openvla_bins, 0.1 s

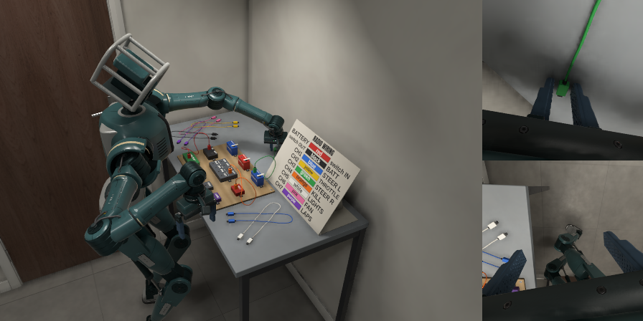R -140 210 1284, 0 82 57, -76 37 -54, 110. L 171 -59 2003, 5 53 85, -99 -7 10, 25. Base. Camera 1109, -1 -82 -57

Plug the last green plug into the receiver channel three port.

128 128 128 128 128 128 255 128 128 128 128 128 128 0 128 128 128
